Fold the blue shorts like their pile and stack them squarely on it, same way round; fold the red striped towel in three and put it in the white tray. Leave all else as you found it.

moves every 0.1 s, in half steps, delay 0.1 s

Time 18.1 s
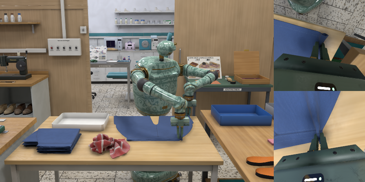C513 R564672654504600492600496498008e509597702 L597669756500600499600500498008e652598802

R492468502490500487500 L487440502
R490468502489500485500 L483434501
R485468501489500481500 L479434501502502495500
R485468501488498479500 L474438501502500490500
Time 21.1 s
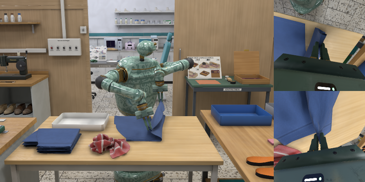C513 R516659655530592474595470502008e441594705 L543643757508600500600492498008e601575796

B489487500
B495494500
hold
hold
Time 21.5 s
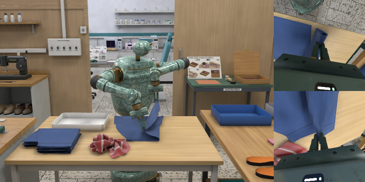C513 R510659656530592474595470502008e433594705 L537643757508600500600492498008e593575796

hold
hold
hold
hold
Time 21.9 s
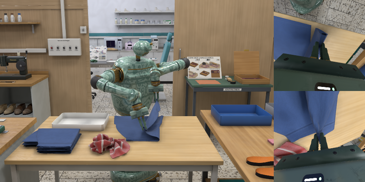C513 R510659656530592474595470502008e433594705 L537643757508600500600492498008e593575796

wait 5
R501498502
R503498501 B499499500
R507498501 B498498500
R509498500 B497496500
R509498500 B496496500
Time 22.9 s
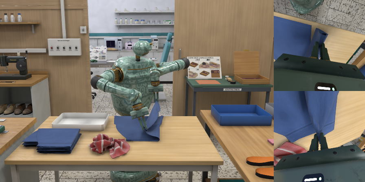C513 R510659656529592474595470502008e433593705 L536643757508600500600492498008e592575796

R512498501 B496495500
R514498502 B496494500
R518498500 B495493500
R517500499 B494493500
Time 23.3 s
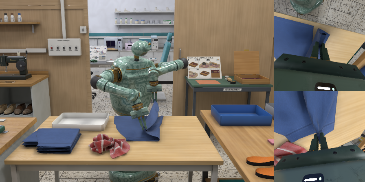C513 R510659655529592474595470502008e433594704 L533643757508600500600492498008e589575796

R521498501 B493493500
R522498500 B492492500
R525498501 B492491500
R525498501 B492490500
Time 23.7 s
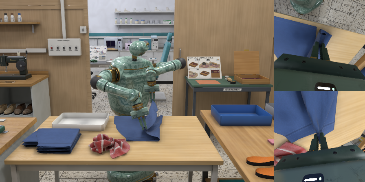C513 R510659656529592474595470502008e433594704 L528643758508600500600492498008e584575797

R527498501 B491489500
R527498501 B490489500
R527498501 B490489500
R529498502 B490488500
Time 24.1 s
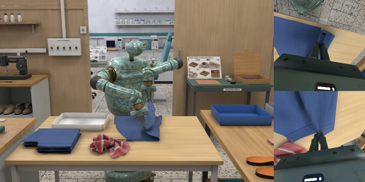C513 R510659656529592474595470502008e432594704 L523643758508600500600492498008e579575797

R533500500 B490487500
R533498500 B490487500
R531498501 B489487500
R534496502 B489487500
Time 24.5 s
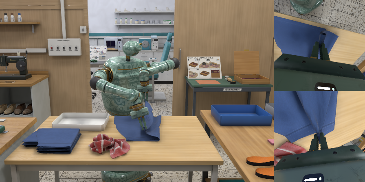C513 R510659655529592474595470502008e432594703 L516643758508600500600492498008e572575797

R534496502 B489487500
R533498500 B489487500
R533500500 B489487500
R534498502 B489487500
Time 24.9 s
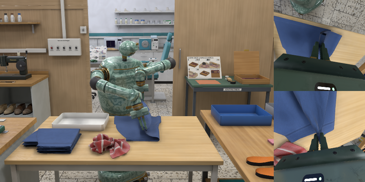C513 R510659656529592474595470502008e432595704 L508643758508600500600492498008e563575797

R534498502 B489487500
R533498500 B489487501
R531498501 B489487501
R531498501 B489488500
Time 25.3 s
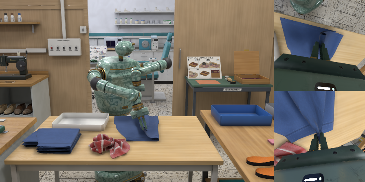C513 R510659656529592475595470502008e433596705 L501643758508600500600492498008e556575798

R531496501 B490488500
R531496501 B490489500
R529498500 B490489500
R527498501 B491489500
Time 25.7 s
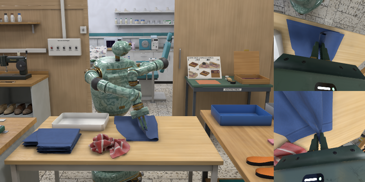C513 R510659656529592475595470502008e434597708 L494643759508600500600492498008e549575798

R525498501 B492490500
R524500500 B492491500
R522498500 B492491500
R521496501 B493491500
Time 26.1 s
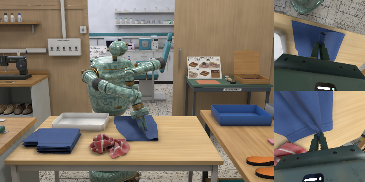C513 R510659656529592475595470502008e435598711 L489643759508600500600492498008e544575798

R518498500 B494492500
R518500500 B494494500
R515498499 B495495500
R513496500 B496495500
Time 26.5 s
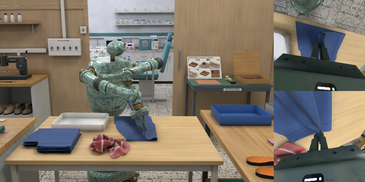C513 R510659656529592475595470502008e437599713 L485643759508600500600492498008e540575798

R511498499 B497495500
R508500498 B497496500
R507498501497500499500 B498498500
B498499500
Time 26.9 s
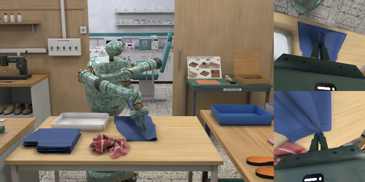C513 R510659656530592475595470502008e438600715 L483643759508600500600492498008e538575798

R502498499
hold
hold
R500498500500500500500
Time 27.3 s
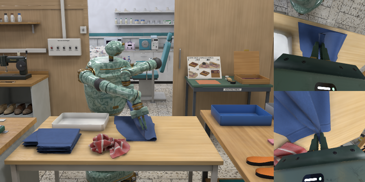C513 R510659656530592474595470502008e438600715 L482643759508600499600492498008e538575798

L498498501
R498498501 L498500501
R496504500 L492510502
R490506498 L486522502499500498500
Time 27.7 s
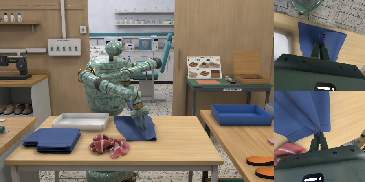C513 R510659657530592475595470502008e438600715 L482644759508600499600492498008e538575798

R488510497 L481530502
R487512500502500499500 L479536503501500497500
R487516500 L479544503501502497500
R486518498 L479550503500500496500
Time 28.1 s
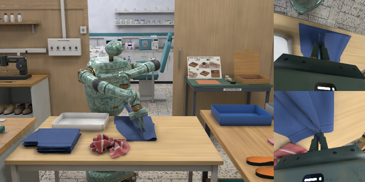C513 R507662656530592475595470502008e434601713 L478652759511599500599489498008e534579794

R488520497 L481552502500500496500
R488522499502500499500 L483552501
R491520500 L486550502
R493518499 L490546502500500500500
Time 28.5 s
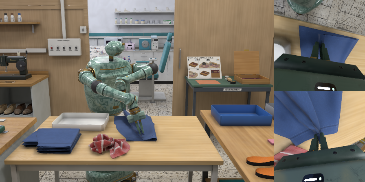C513 R505667656530592476595469502008e433603713 L475662759513599500599487498008e530584791

R496516500500500500500 L492538502499500498500e491534491
R496514500 L495532503
R498508501502500499500 L496518502
hold
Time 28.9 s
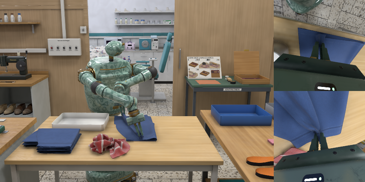C513 R504670656530592477595469502008e432605713 L474670759514599499599486498008e528591789

R500498500500500500500 L499500503
hold
hold
hold
hold
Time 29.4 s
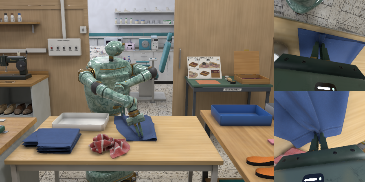C513 R504670656530593478595469502008e432605713 L474670759514599499599486498008e528591789

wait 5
R498500505 L500502509
R496500511 L500502513
R497500508 L499502512
hold
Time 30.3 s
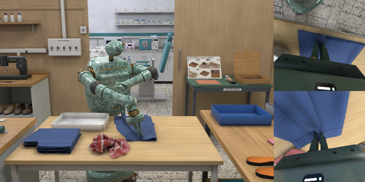C513 R504670657530592477595469502008e430605712 L474670761514599499599486498008e529591789

hold
R501498502
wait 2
R492496502500500500522 L492500502502500499522
R487496502 L487500502
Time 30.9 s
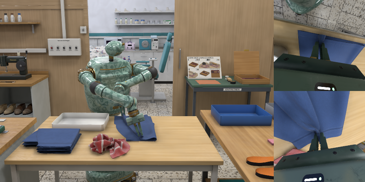C513 R504670657530593477595469502008e430605712 L474671761514599499599486498008e529591789

R489496501 L489498501500500500500
hold
hold
hold
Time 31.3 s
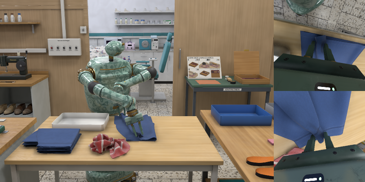C513 R502670657530593477595469502030e428604711 L472671761514599500599486498030e527591788

hold
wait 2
R486498502500500504515 L489498501501500502506
R470496503501502511500 L478496500499500503500
R464494504500502513500 L471494498500500504500
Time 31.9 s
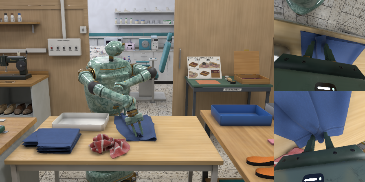C513 R500670657528593477596471501045e426603710 L471670761513599500599487498036e526591788

R462492505500502513500 L469494499500500504500
R461494505501502515500 L464492499500500504500
R456494505500502513500 L461490497499500507500
R454492506501500511500 L463486496
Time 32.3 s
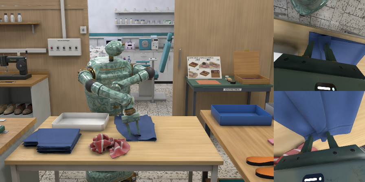C513 R492669658518596477598482500045e422599708 L464669760510600500600490498036e522592786

R456488505501500511500 L468482498500500504500
R461480505501502511500 L474476497500500504500
R465472506 L481470498500500504500
R472468507500500504500 L491468500500500504500
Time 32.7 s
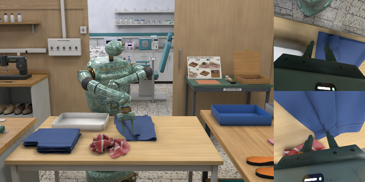C513 R483665660511597477599488499045e415594706 L457665759506600500600494498036e519589785

R481466507500500504500 L496466500500500504500
R489466505500500504500 L500466500500500504500
R491466504500500504500 L502468499500500504500
R493464503 L504470498500500504500
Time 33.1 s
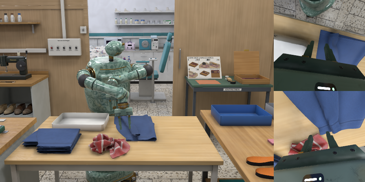C513 R479658661508597477600491499045e412589706 L456658759502600500600498498036e521585786

R495466504502502504500 L504470500500500504500
R499478503 L503480501
hold
hold
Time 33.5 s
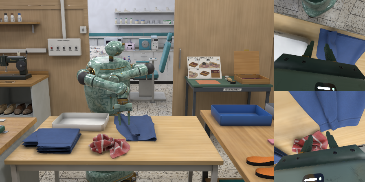C513 R479653661506597478600493498045e412587706 L457653759500600500600500498036e523583787

L500500500
hold
hold
R507500510502506499540 L516494501500506500529
R516500519504514498540 L535490499500510500500
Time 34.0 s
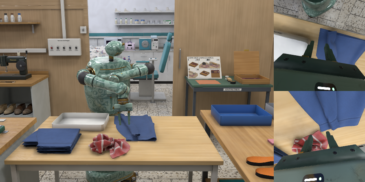C513 R479653661506597478600493498045e413587706 L457653759500600500600500497036e524583788

R523500525504520498540 L546488498500512500500e540508519
R522500527504522500522 L548488499500514500500
R521500530506524499500 L551488500500516500500
R524502531505524497500 L555486498499516498500
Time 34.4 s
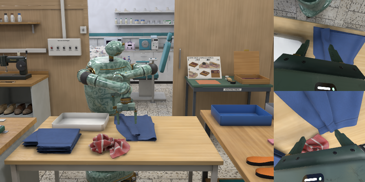C513 R484653666504598480598493483100e418587707 L467651758500600500599500487065e533585792

R527502534505526497500 L561484498499518498500
R527502538508528498500 L568484499500520500500
R527504543508532498500 L575488500500520500500
R528504544508534498500 L579488498499522498500
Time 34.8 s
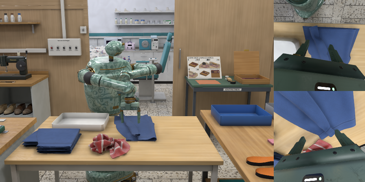C513 R489654674502599485592493462100e423587709 L481647758500600500596500474065e543585799

R527504547508536498500 L583490498499524498500
R524506551509536496500 L586492499500524500500
R520508552509536496500 L588496498500526500500
R520510552507538497500 L587498496499530498500e536526543
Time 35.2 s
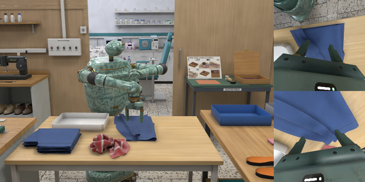C513 R494655682500599490581494441100e427588710 L497646757499600500591501459065e551587807

R520512551506536499500 L586500499499530498500e533530542
R517514550506534499500 L584500500499530498500
R515516546505534497500 L581500499499528498500
R513516542504532498500 L575498500499528498500
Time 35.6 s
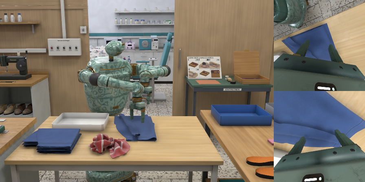C513 R499658693499600495562496422100e430590711 L516646757499600500580501440065e558593816

R510518540504528498500 L569498501499526498500
R509518538504526498500 L564500500499522498500
R507516534504524498500 L559500499499520498500
R508514531504522498500 L553498499499518498500
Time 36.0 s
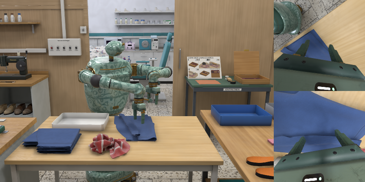C513 R502663702499600497541498409100e432594712 L533646756500600500566500424065e562597823

R507514530504520498500 L549498501499516498500
R506514526504518498500 L545498501499516498500
R501508517502510499500 L527500501500510500500
L509500500
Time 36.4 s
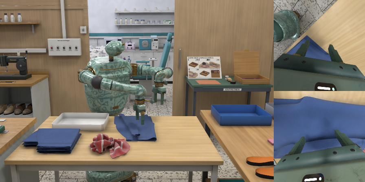C513 R503665708500600500529500404100e433596713 L542646756500600500557500418065e563598826

hold
hold
hold
hold
R499500498
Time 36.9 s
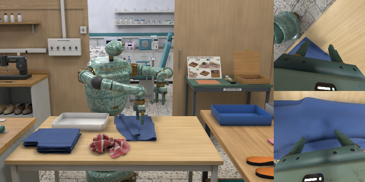C513 R504666708500600500528500404100e433596713 L543646756500600500556500417065e564599826

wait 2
R498498501
hold
R498500501
R496514502
R493530503
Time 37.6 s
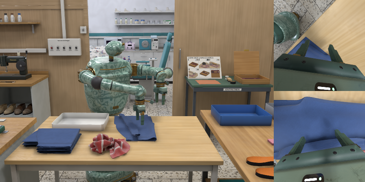C513 R503666708500600500528500404100e433597713 L543646756500600500556500417065e564599826

R491538504
R491536504
R495522503
hold
